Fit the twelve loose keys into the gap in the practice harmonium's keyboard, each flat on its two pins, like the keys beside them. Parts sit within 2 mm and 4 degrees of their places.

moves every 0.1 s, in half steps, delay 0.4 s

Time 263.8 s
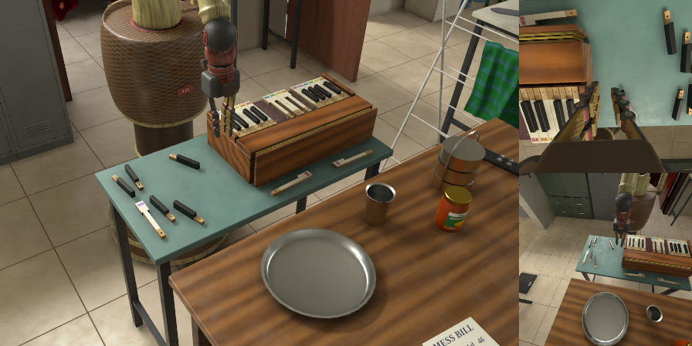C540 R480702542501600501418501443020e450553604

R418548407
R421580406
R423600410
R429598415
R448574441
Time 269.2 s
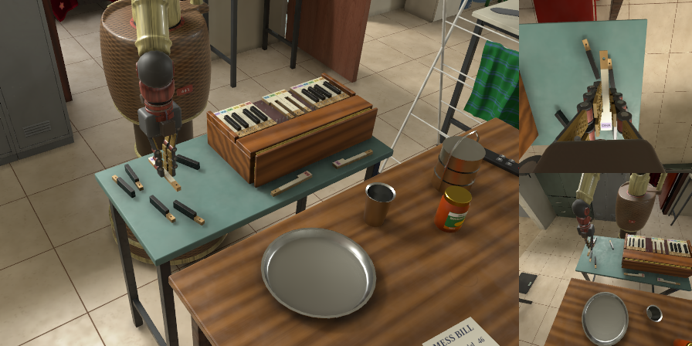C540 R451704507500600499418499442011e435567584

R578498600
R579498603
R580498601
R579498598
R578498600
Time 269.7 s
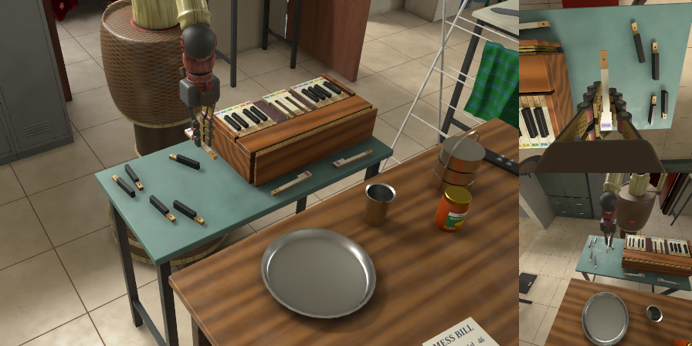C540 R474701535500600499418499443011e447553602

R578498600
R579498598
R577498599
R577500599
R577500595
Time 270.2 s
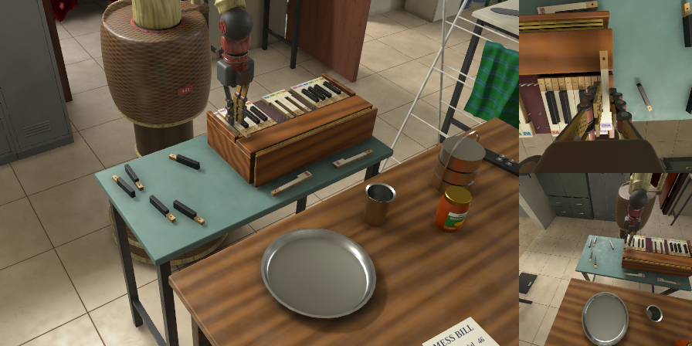C540 R493701559499600499418499443011e455549613

R567500583
R551506565
R529518540
R510526515
R499518502
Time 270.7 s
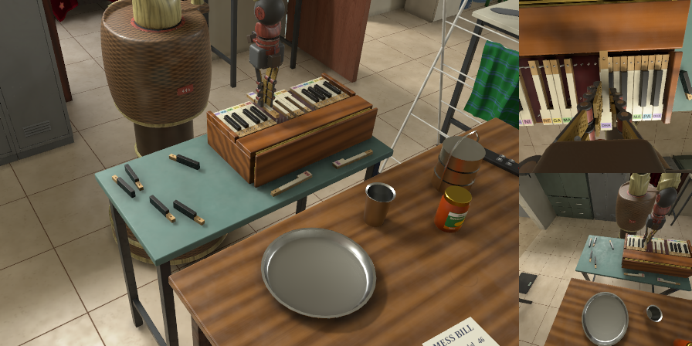C540 R514701584499600499418499443011e466547626

hold
hold
hold
hold
hold
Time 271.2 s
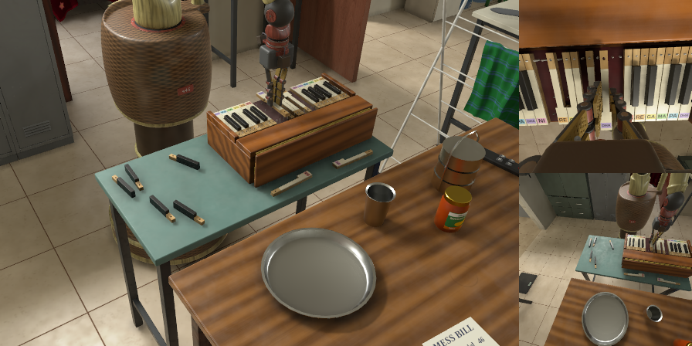C540 R520706591500600500418500443011e471550629

R496498498
R496498498
R496498498
hold
hold
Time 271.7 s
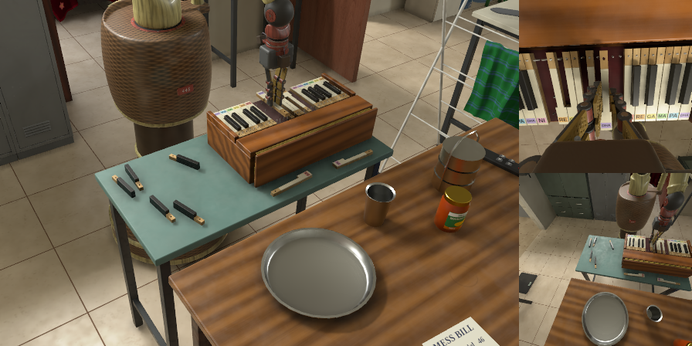C540 R519706592500600500418500443011e471550629

hold
R497498501
hold
R497502501
R497506501
R497508501
R497506501
R497506501
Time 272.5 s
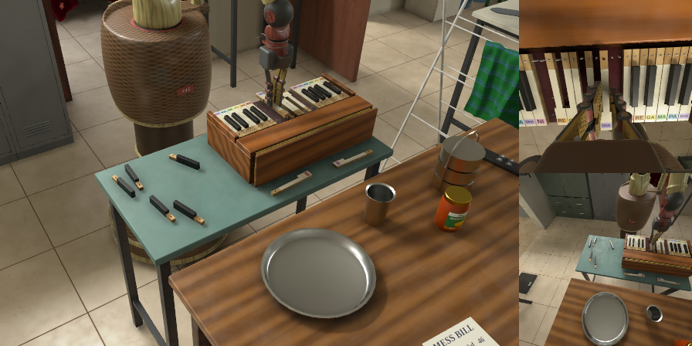C540 R519706591500600500418500443011e471550628

R498506499
R498506499
R497508501
R497508501
R497508501
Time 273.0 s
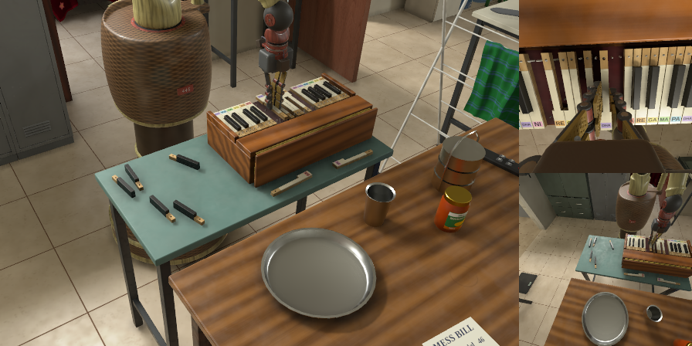C540 R519709591500600500418500443011e473552627

R497504501
R497496501
hold
hold
hold
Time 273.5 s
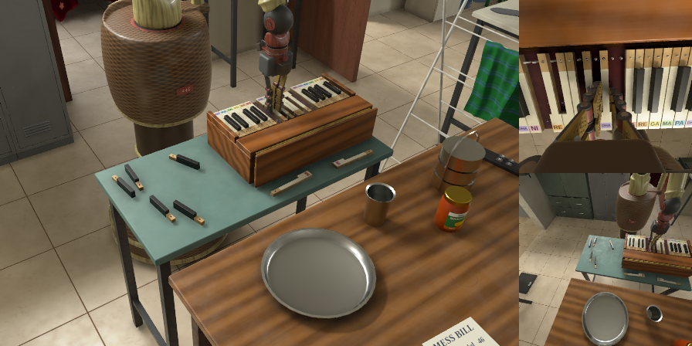C540 R519711591500600500418500443011e474553626

hold
hold
R497498501500500500510
R497498501500500500505
hold
hold
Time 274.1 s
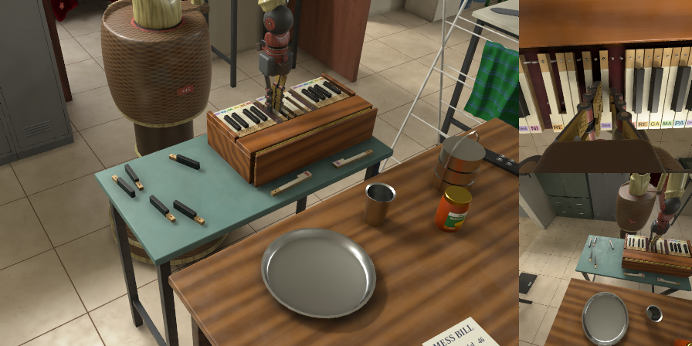C540 R519711591500600500418500443011e474553627

hold
hold
hold
hold
hold
R497480501500500500504
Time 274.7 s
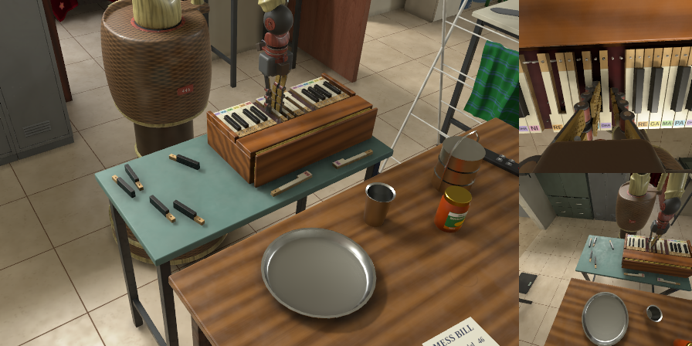C540 R519711591500600500418500443017e474553626

R497464501
R498454499
R497458492500506500500
R505472464500526500500
R515490433501548498500
R522498403501570498500
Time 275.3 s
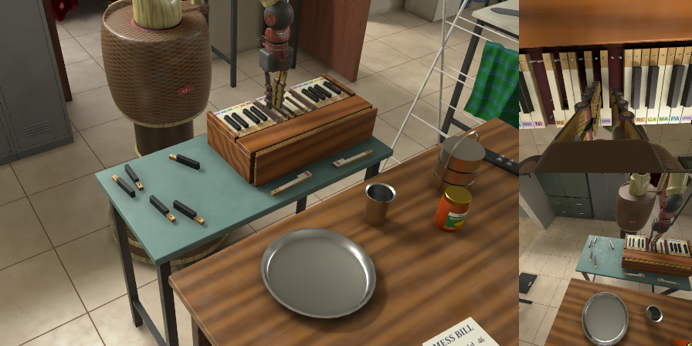C540 R519706591500600500418500443020e471550629

R525498384500584500500
R526496378500590500500
R525494380498590499500
R525494380498590499500
R525496380498590499500
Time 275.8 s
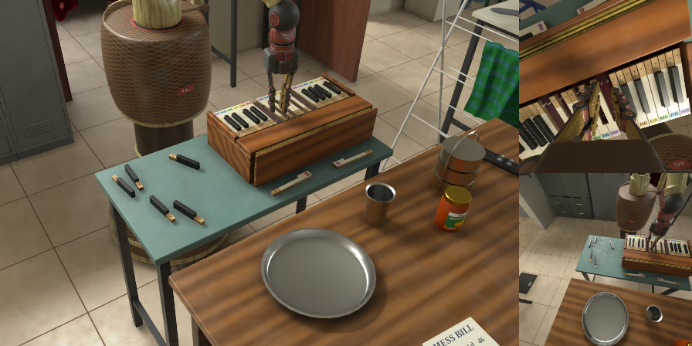C540 R523703575500600500402500481020e472552623

R523502388498584499500
R519514404498572499500
R514548439498546499500
R505580473496522498500
R500602496
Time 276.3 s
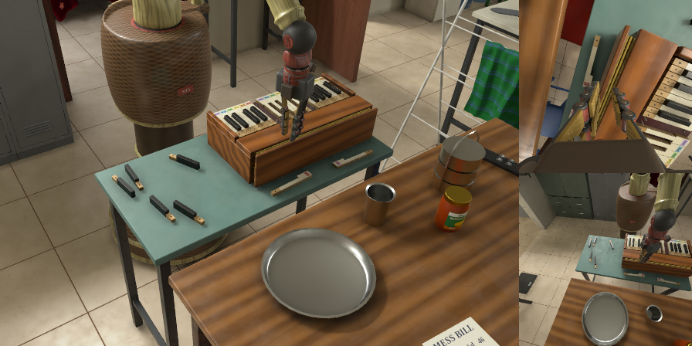C540 R531703542500600501420499560020e476565605

R499600502
R498578504498498499500
R498546504
R499516502
hold
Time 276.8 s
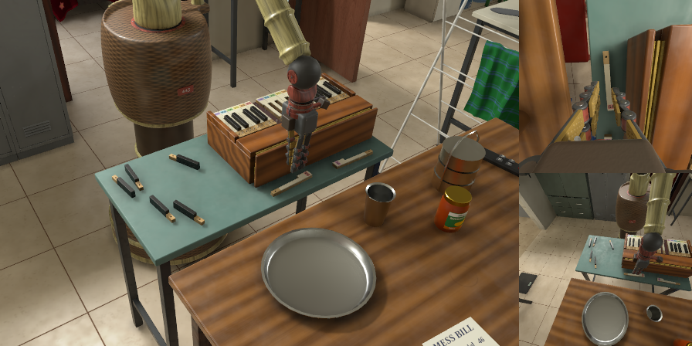C540 R534721530500600501442499581020e481582594

hold
hold
R496500507500496500500
R494504511500494500500
R495508509
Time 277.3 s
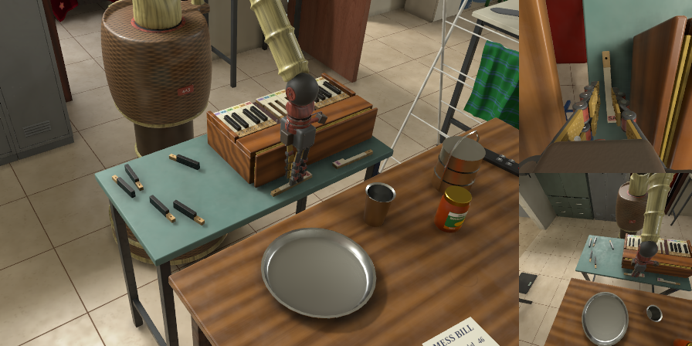C540 R534730531500600500441500581020e483590591

R496512503
R497518501
R498520499
R497512501
hold
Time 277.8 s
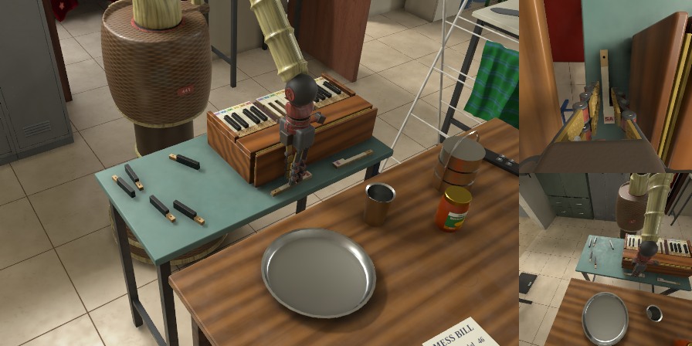C540 R533732532500600500439500579020e484590592

hold
R497496501500500500480
hold
hold
hold
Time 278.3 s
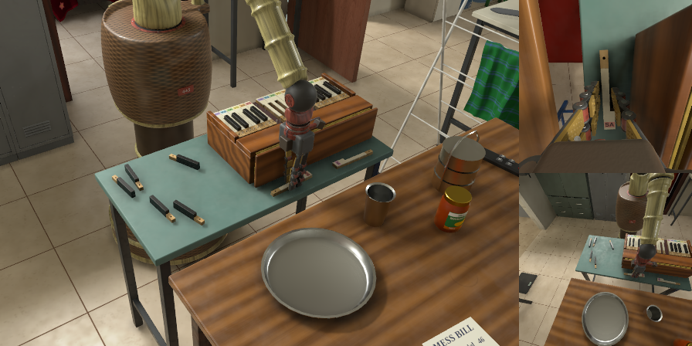C540 R533736532500600500439500579020e484593591

hold
hold
hold
hold
hold
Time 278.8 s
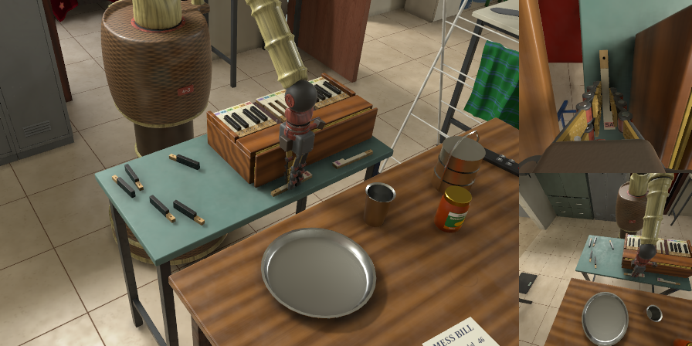C540 R533736532500600500439500579013e484593591

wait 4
R497494501
hold
hold
hold
R497484501
R497464501
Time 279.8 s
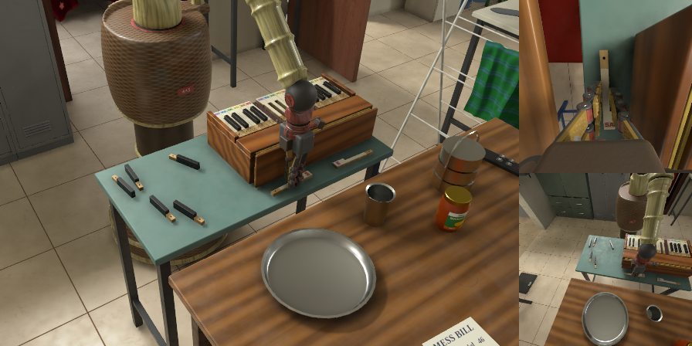C540 R533736532500600500439500579012e484593591

R497430501
R496404503
R496388503
R498390504500498500500
R501402516502492501500
R504418536502480501500
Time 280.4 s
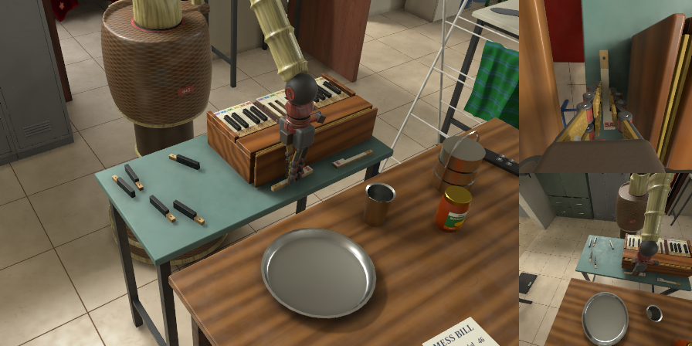C540 R533729532500600500439500579012e483587592

R508450570500460500500
R513478600500444500500
R515496618502434501500
R515498621502432501500
R515498621502432501500
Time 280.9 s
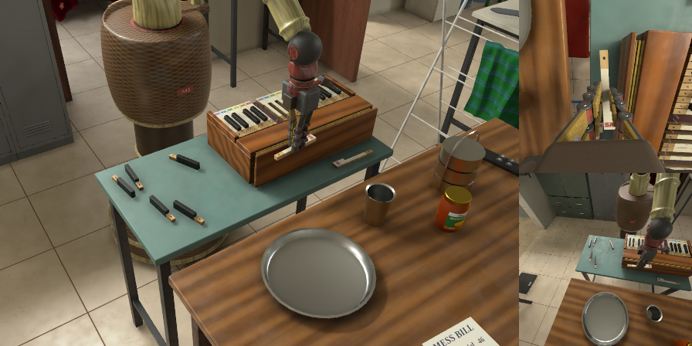C540 R534703536500600500433500574012e478570601

R515496621502432501500
R515496621502430501500
R516496619503430499500
R515498621503430499500
R515498618502434501500
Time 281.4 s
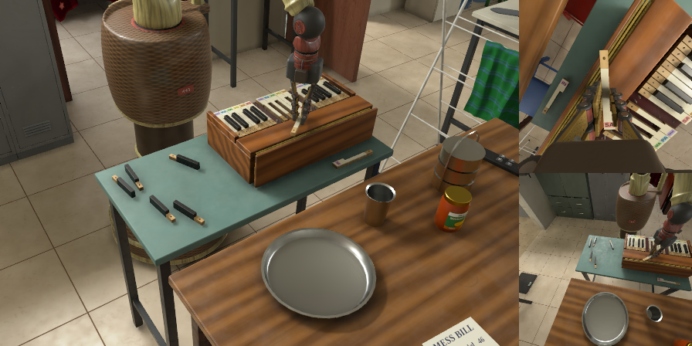C540 R538701566500600499403500525012e479559617

R514500602500442500500
R510506580503454499500
R504518545503474499500
R501524514
R500518500
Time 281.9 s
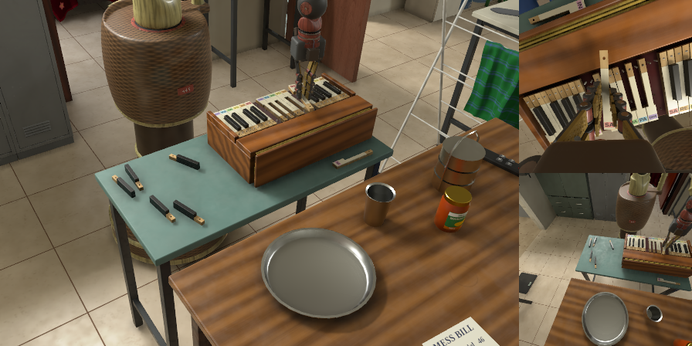C540 R543701598500600499407499462012e481553633

R498504499501500498500
R497496501
hold
hold
R497498501
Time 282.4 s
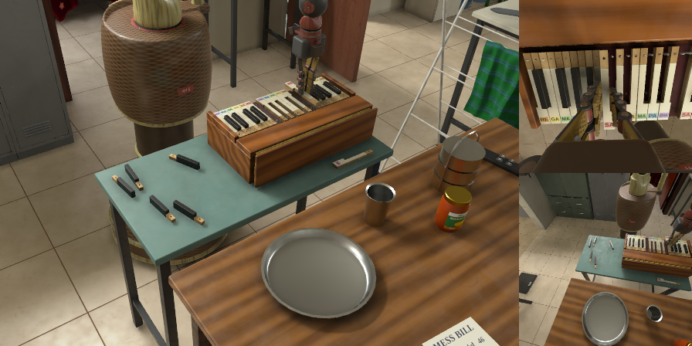C540 R545706609500600500418500443012e484554638

R497500501
R497504501
R497506501
R497508501
R497508501
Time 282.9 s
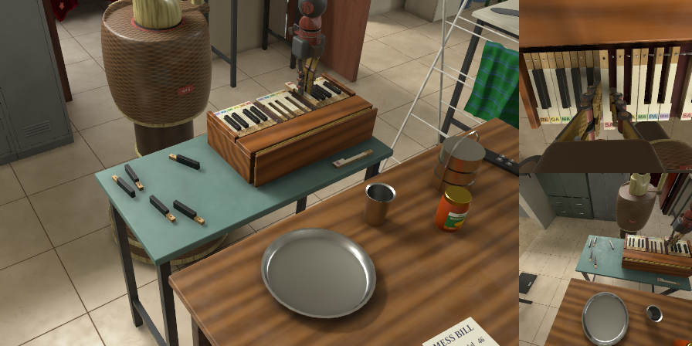C540 R544706609500600500418500443012e484554638

R497506501
R497506501
R497506501
R497508501
R497508501
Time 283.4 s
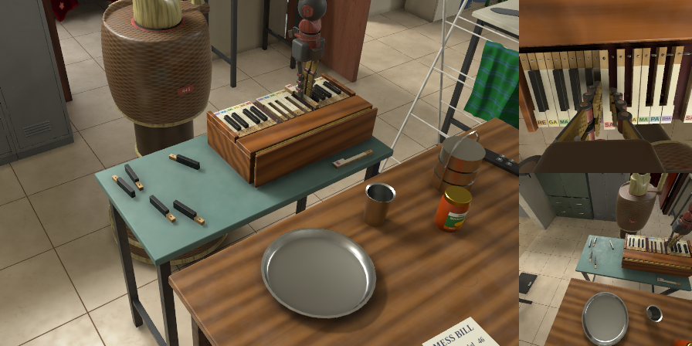C540 R544708609500600500418500443012e485555637

R497496501
hold
hold
hold
hold
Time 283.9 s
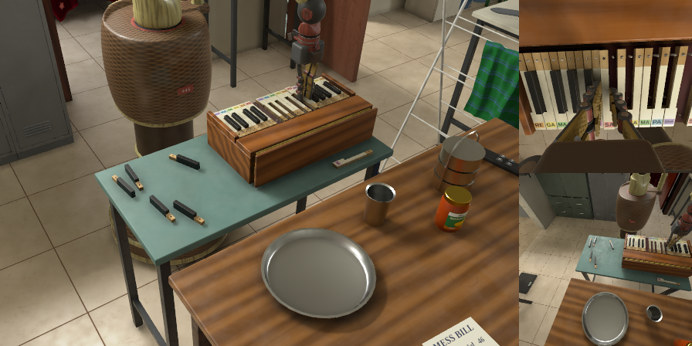C540 R544710609501600501418501443012e486557636

hold
R497496501500500500510
R497496501500500500505
hold
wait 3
R499498502
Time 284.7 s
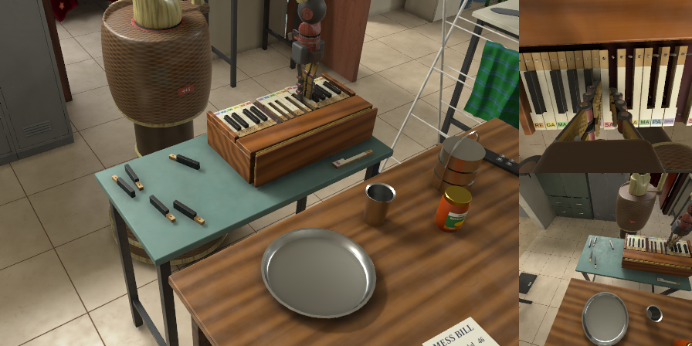C540 R544710609500600500418500443012e486557637

hold
hold
R497496501500500500503
R497480501
R501464498500498500500
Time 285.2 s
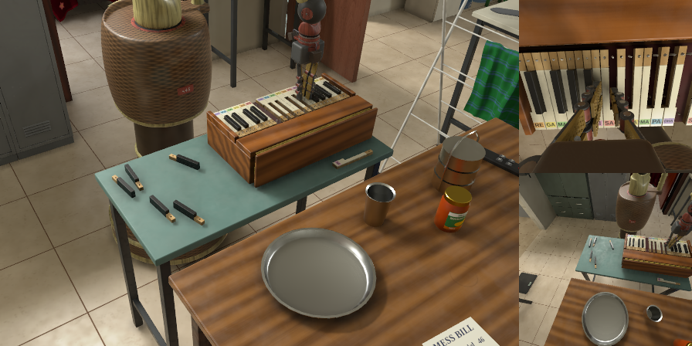C540 R544710609500600500418500443016e486557637

R508458489500488500500
R520466474500474500500
R547482446500446500500
R571492420500420500500
R583498406499408502500
R586496405498402499500
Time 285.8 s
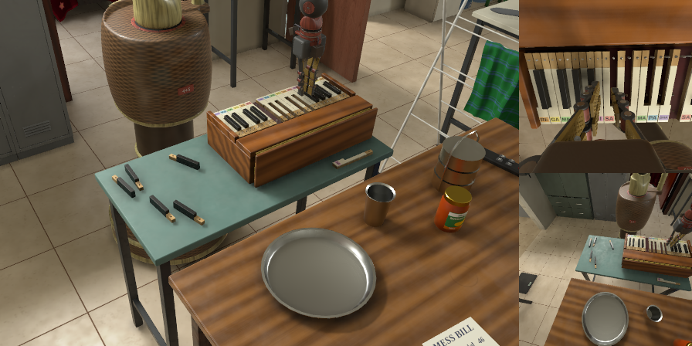C540 R545704608500600500420500440020e484554637

R585494407498402499500
R583494406497402496500
R579500410497408496500
R571510420498418499500
R548542448498444499500
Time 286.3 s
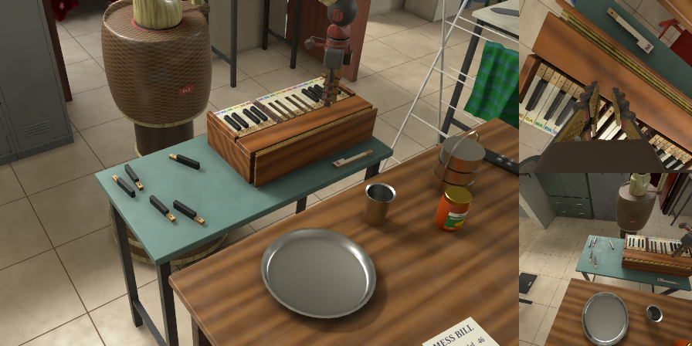C540 R567703585499600501487501401020e496568624

R522578475497472496500
R504602493497490496500
R498602499
R496580503
R496550503
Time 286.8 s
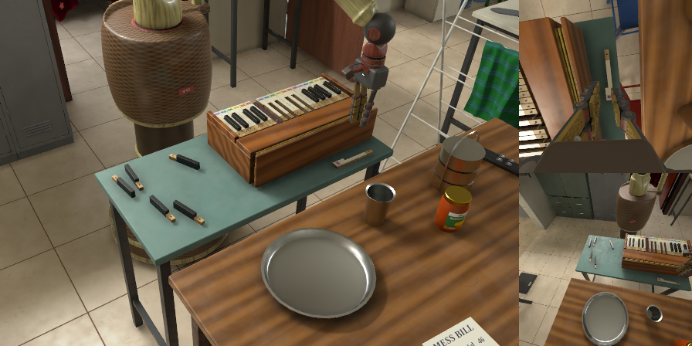C540 R585710566499600501553502415020e507590614

R497518501
hold
hold
R496496503
hold
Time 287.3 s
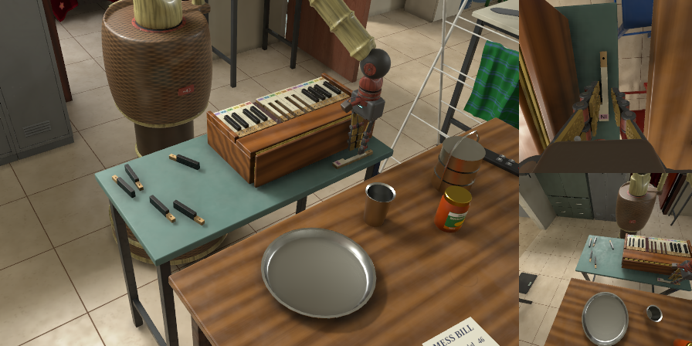C540 R585730565500600500555500417020e510601612

hold
R496506500
R493516501
R493524501
R496522500
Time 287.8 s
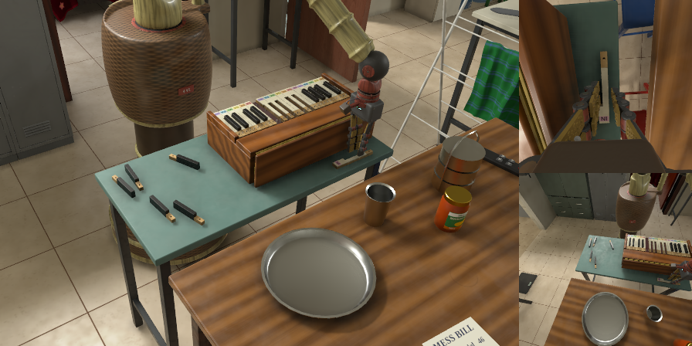C540 R585731565500600500555500417020e510602612

R497512501
R497500501
hold
R497494501500500500480
hold
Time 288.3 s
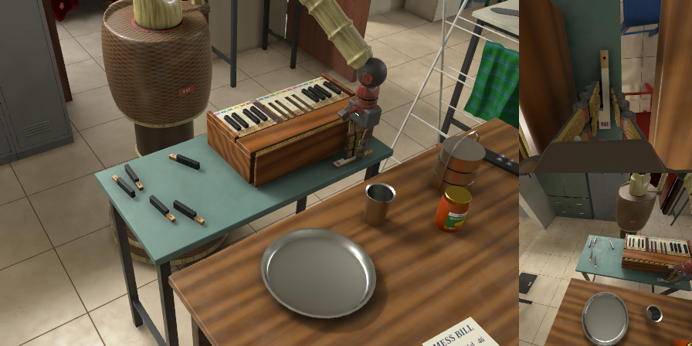C540 R584736565500600500555500417020e510605611

hold
hold
hold
hold
hold
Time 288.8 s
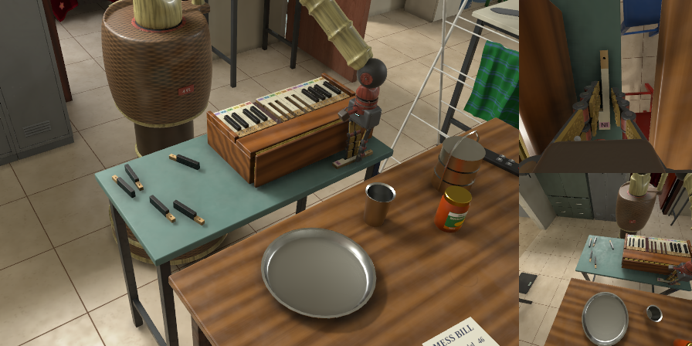C540 R585736565500600500555500417020e511606611

hold
hold
hold
R497480501
R497458501
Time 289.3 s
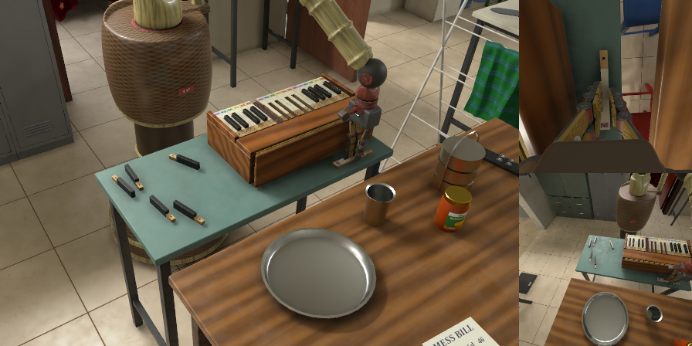C540 R585736565500600500555500417012e511606611

R497422501
R495396502
R495378502
R489382503502504501500
R470404509502518501500
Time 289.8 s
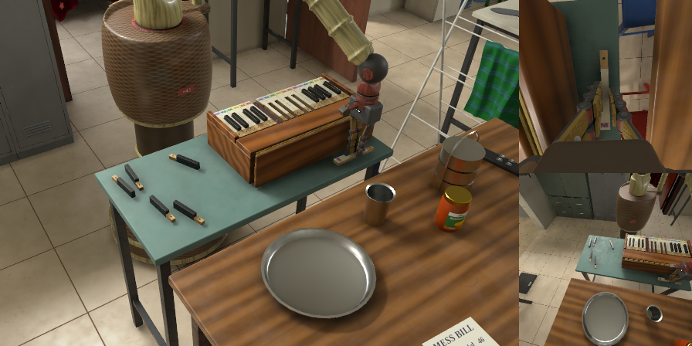C540 R585729565500600500555500417011e509600612

R442432517502534501500
R408464529502554501500
R384482536500570500500
R372494541501578503500
R370496540502578501500
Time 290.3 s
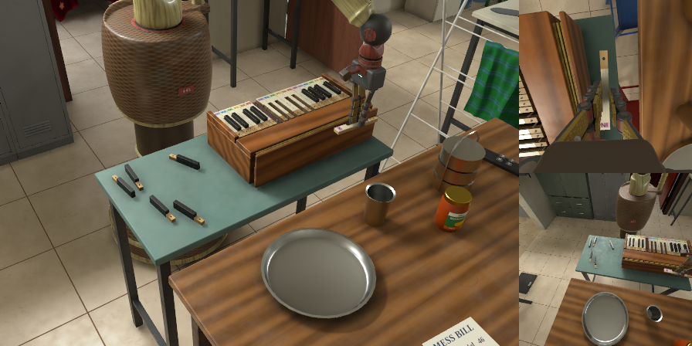C540 R581704567501600500547500412011e503583615

R373498539502578501500
R373500539502580501500
R371498538503580504500
R373498539503576504500
R389500534502568501500
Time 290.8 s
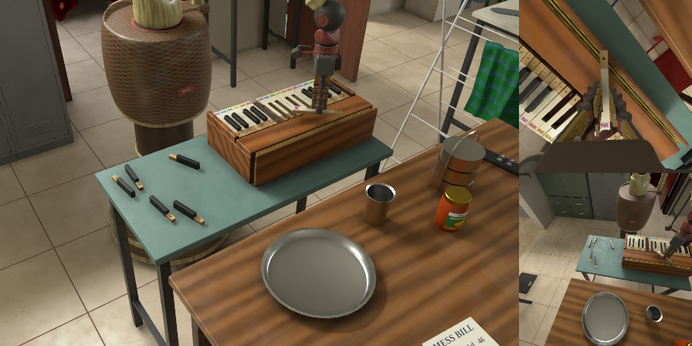C540 R550701576501600499483500401011e486562622

R408504529502556501500
R444516516501534503500
R478526507501514503500
R497520501
hold
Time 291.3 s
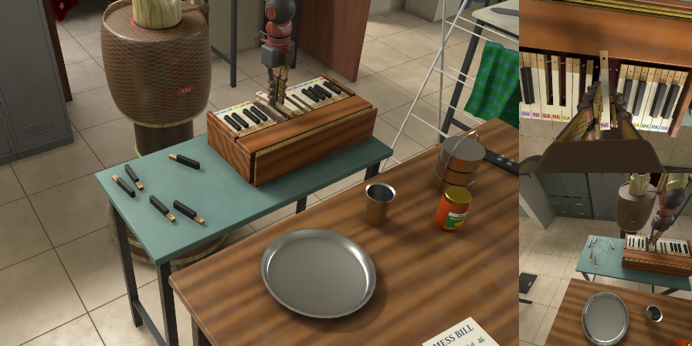C540 R518701586501600500425501434011e469549628

hold
hold
hold
hold
R498498499
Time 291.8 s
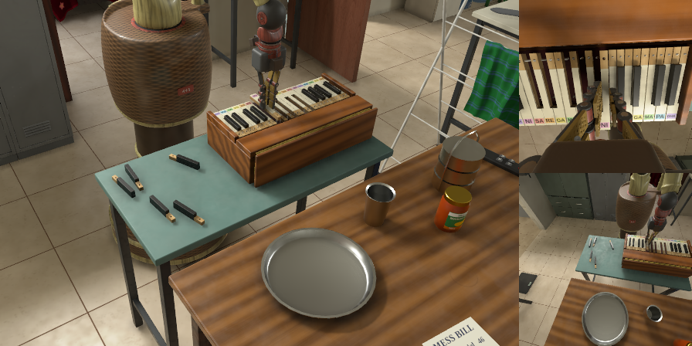C540 R514706588500600500418500443011e468550627

R498498499
hold
hold
hold
R498498499
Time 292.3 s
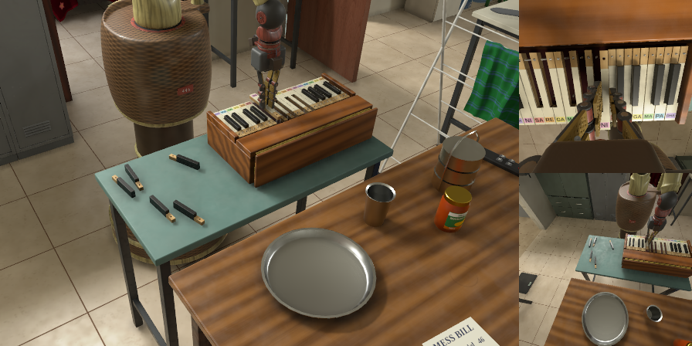C540 R514706588500600500418500443011e468550627

R498502499
R498504499
R497506501
R497506501
R497508501
R498508499
R497508501
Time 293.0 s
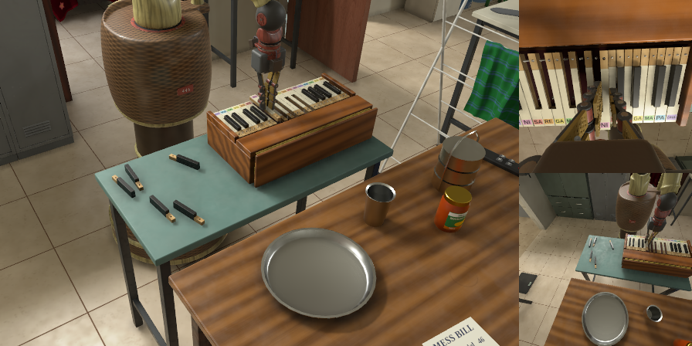C540 R514707587500600500418500443011e468550626

R497506501
R497506501
R497508501
R497496501
hold
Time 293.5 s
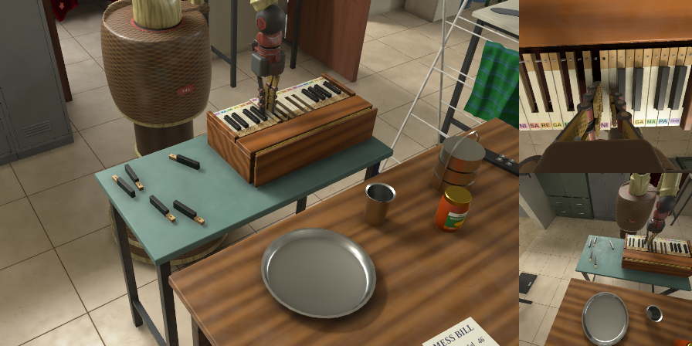C540 R514710587500600500418500443011e470552625

hold
hold
hold
hold
R497498501500500500510
